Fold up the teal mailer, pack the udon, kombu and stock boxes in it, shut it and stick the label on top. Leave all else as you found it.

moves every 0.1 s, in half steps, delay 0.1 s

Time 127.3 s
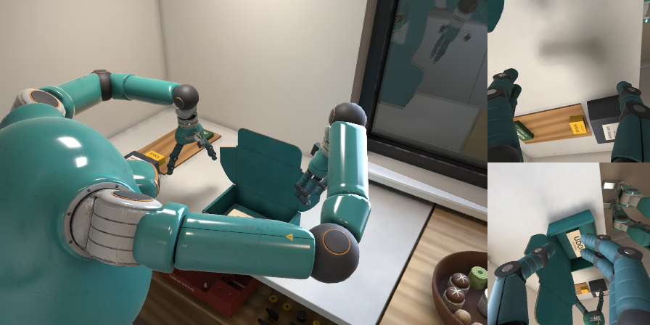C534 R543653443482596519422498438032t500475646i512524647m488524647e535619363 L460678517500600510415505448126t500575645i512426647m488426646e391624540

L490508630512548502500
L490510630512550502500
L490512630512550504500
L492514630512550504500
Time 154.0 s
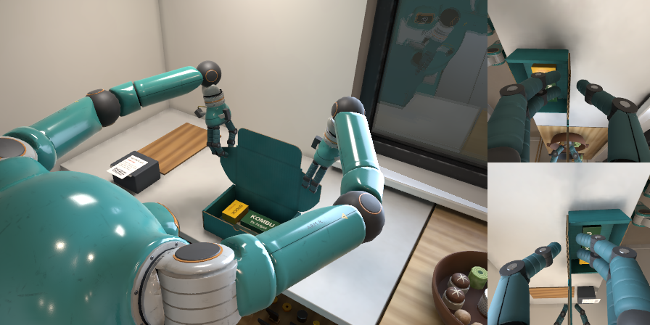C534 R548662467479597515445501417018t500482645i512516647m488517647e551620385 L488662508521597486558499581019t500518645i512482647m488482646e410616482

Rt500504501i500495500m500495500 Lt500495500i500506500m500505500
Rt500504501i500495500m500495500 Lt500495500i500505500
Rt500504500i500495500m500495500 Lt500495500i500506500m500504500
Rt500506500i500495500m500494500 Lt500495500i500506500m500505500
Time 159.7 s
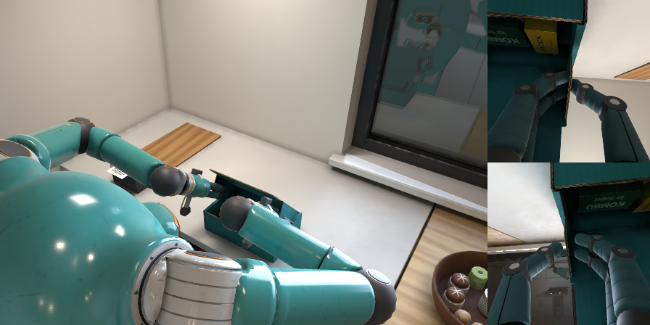C534 R523676448545562565419497558016t500483645i512516646m488515646e555646362 L481677479544561565416503554000t500508645i512494647m488493646e393635481

R539496454496512514500t500487500i500513500m500514500
R558504461494524526500t500479500i500520500m500518500 L500504502500500502500
R558502479490536538500t500475500i500525500m500525500
R548498499489544546500
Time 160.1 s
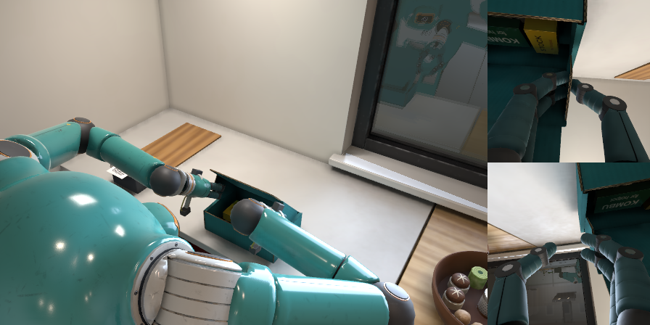C534 R531674438544567560424492565039t500471646i512527646m488528646e559643352 L481677479544561566416503554000t500508645i512494647m488493646e393635481

R536494522489548550500m500511500e496494528
R526494536489548550500e491496546
R522492542489548550500
R523494544489548550500
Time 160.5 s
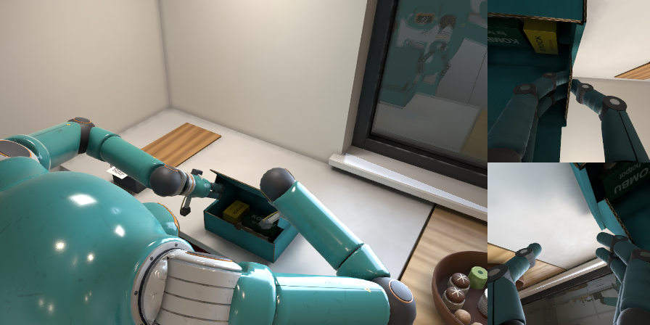C534 R539674441533586540457476587075t500454645i512545646m488545647e559641356 L481677479544561566416502555000t500508645i512494647m488493646e393635481

R524494542489548550500
R524494542489548552500
R524496542489548552500
R524496542491548550500
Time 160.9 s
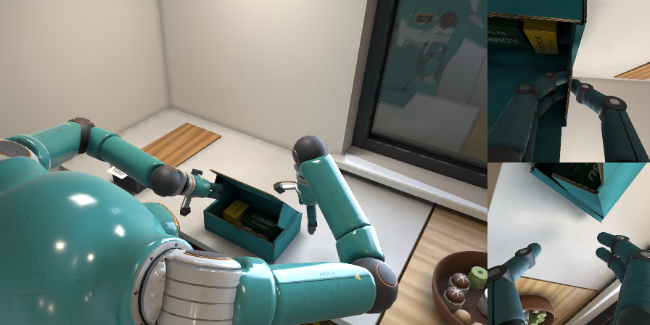C534 R544673449507597524501476597075t500453645i512545646m488546647e555642367 L481677479544561566416502555000t500508645i512494647m488493646e393635481

R526496540491548548500 Li500514493m500513494
R522498540489550550500
R507500544489550550500
R489502548489548550500
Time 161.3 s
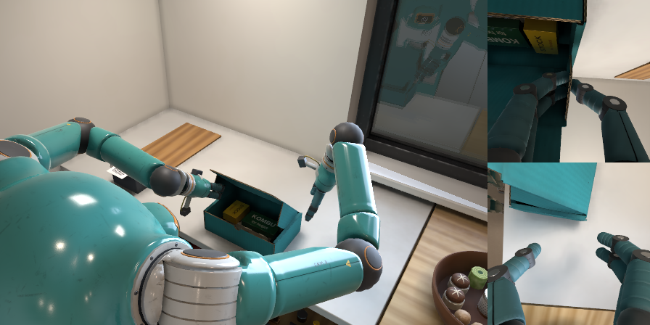C534 R548672458477596518542493590075t500453645i512545646m488546647e551640377 L481677479544561566416502554000t500508645i512494647m488493646e393635481

R473504550489548550500
R461506552489548550500
R455508555491548550500
R455508553491550550500
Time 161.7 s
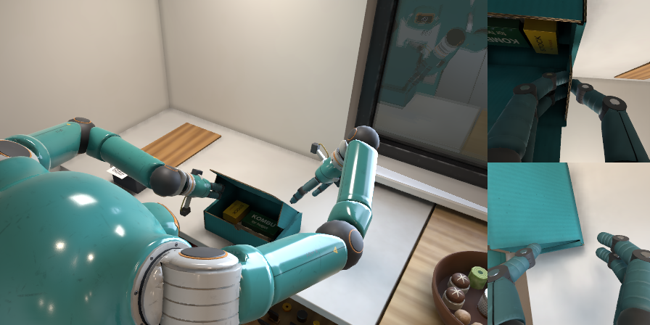C534 R542672469449583524569523569075t500453645i512545646m488546647e544638387 L481677479544561566416502554000t500508645i512494647m488493646e393635481

R455508553489550550500
R453510553489546548500
R449516549490540542500
R448524541494532532500
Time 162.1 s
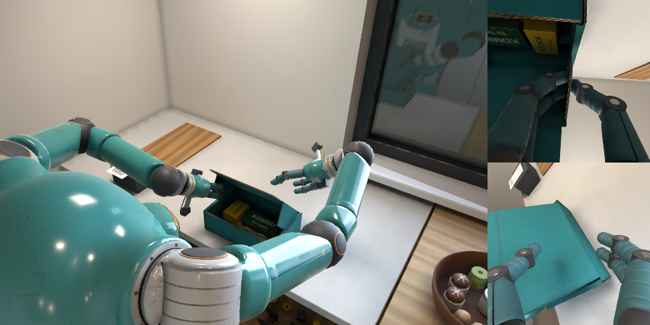C534 R533673479434565537574552543075t500453645i512545646m488546647e538643391 L481677479544561566416502554000t500508645i512494647m488493646e393635481

R446534533496518518500
R444542525
R450540517
R462534506502500500500
